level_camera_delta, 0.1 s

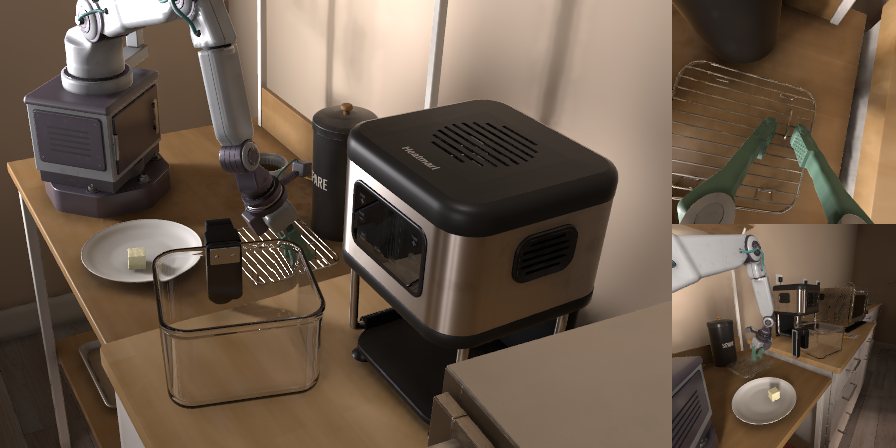R -32 758 1218, 41 88 23, 51 -1 -86, 20. Camera 1548, 2 50 87, 100 -4 0

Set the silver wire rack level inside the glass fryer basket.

R500503500500500500501
